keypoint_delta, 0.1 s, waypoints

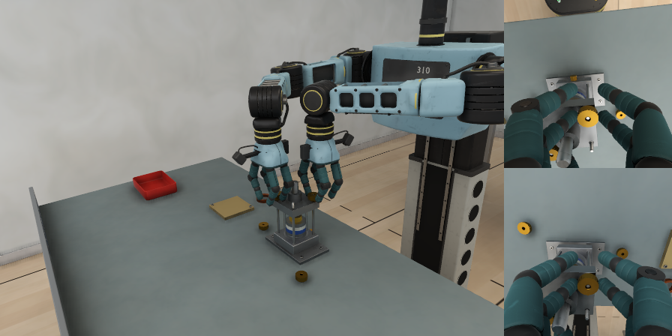R 21 387 797, 0 100 0, -57 0 82, 22, tips 19 -19 131, 19 19 131, -19 19 131, -19 -20 131. L 136 387 798, 0 100 -1, 45 -1 -89, 22, tips 18 19 131, 19 -19 131, -19 -20 131, -19 20 131. Base. Camera 530, -2 37 93, 100 6 0

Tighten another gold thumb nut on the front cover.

R502500498492500515505500485t500507497i500489496m500487496r500512496 L499500501501501509500500494t500497500i500503500m500504500r500495501 B500500500
